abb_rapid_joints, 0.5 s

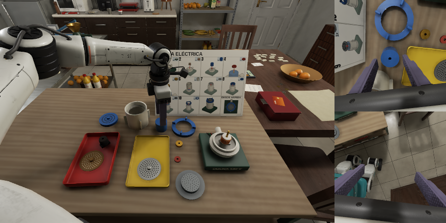R joints 7 137 24 105 -35 101 -152, 301 -322 403, 0 0 -100, 0 -100 0, 128. L joints 100 39 -112 76 -78 77 -15, 554 275 70, 0 0 -100, -75 -66 0, 63. Torso joints 371. Base. Head 27 41. Camera 145 38 508, 67 34 -66, 45 -89 0
T_ROB_R: MoveAbsJ [7.5,136.9,23.7,104.7,-35.4,101.2,-152.2], vmax, fine, tool0;
T_ROB_R: g_MoveTo 128.0;
T_ROB_L: MoveAbsJ [100.2,38.9,-112.2,75.6,-78.0,77.1,-15.0], vmax, fine, tool0;
T_ROB_L: g_MoveTo 62.7;
Set_torso [371.1];
Set_base [0.0,0.0,0.0];
Set_head [26.9,40.9];

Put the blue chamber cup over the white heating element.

T_ROB_L: MoveAbsJ [97.9,38.7,-112.7,75.2,-79.3,74.8,-14.8], vmax, fine, tool0;
Set_base [-0.1,0.0,0.0];
